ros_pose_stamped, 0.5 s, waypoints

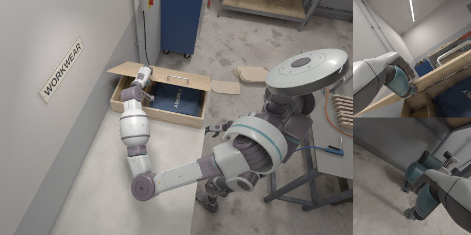R 352 -294 382, 17 9 -98, 88 43 20, 64, tips 21 16 153, 30 100 155, 5 101 155. L 704 94 1184, 31 -56 -77, -39 66 -64, 24, tips 22 -35 153, 30 -80 155, 6 -79 155. Base. Camera 32 710 2146, 32 -45 -84, -75 -66 6
right_pose: {position: {x: 0.3517, y: -0.2944, z: 0.3821}, orientation: {x: 0.529, y: 0.843, z: 0.086, w: 0.049}}
right_gripper: {position: 0.0638}
right_thumb: {thumb_x: 0.0211, thumb_y: 0.0162, thumb_z: 0.1533}
right_index: {index_x: 0.0301, index_y: 0.1001, index_z: 0.1546}
right_middle: {middle_x: 0.0053, middle_y: 0.1007, middle_z: 0.1547}
left_pose: {position: {x: 0.7045, y: 0.0941, z: 1.1843}, orientation: {x: -0.247, y: 0.907, z: -0.331, w: 0.083}}
left_gripper: {position: 0.0236}
left_thumb: {thumb_x: 0.0216, thumb_y: -0.0355, thumb_z: 0.1534}
left_index: {index_x: 0.0297, index_y: -0.0796, index_z: 0.1545}
left_middle: {middle_x: 0.0058, middle_y: -0.0793, middle_z: 0.1545}
base: {forward: 0.0000, left: 0.0000, turn_left: 0.000}

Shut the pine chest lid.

right_pose: {position: {x: 0.3514, y: -0.2944, z: 0.3820}, orientation: {x: 0.529, y: 0.843, z: 0.086, w: 0.049}}
right_thumb: {thumb_x: 0.0212, thumb_y: 0.0159, thumb_z: 0.1533}
right_index: {index_x: 0.0300, index_y: 0.1003, index_z: 0.1546}
left_pose: {position: {x: 0.6925, y: 0.1124, z: 1.1504}, orientation: {x: -0.244, y: 0.900, z: -0.350, w: 0.091}}
left_gripper: {position: 0.0213}
left_thumb: {thumb_x: 0.0220, thumb_y: -0.0381, thumb_z: 0.1528}
left_index: {index_x: 0.0297, index_y: -0.0798, index_z: 0.1543}
left_middle: {middle_x: 0.0058, middle_y: -0.0803, middle_z: 0.1545}
base: {forward: -0.0002, left: 0.0000, turn_left: 0.000}
